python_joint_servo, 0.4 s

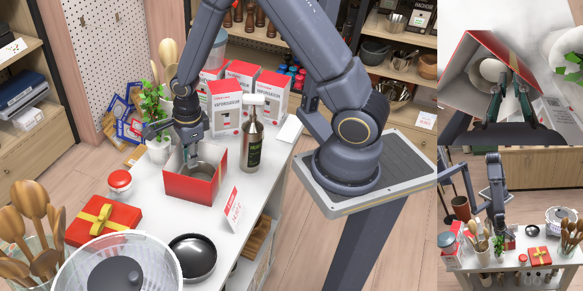R joints 49 38 4 121 -8 21 -44, 355 -252 53, 0 0 -100, 10 -99 0, 13. Camera 532 431 761, -25 -68 -69, -94 34 0
arm.servo_j([0.859, 0.663, 0.075, 2.117, -0.138, 0.367, -0.776])
arm.gripper.move(0.013)

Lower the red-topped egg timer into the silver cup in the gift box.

arm.servo_j([0.889, 0.502, 0.110, 2.118, -0.112, 0.529, -0.799])
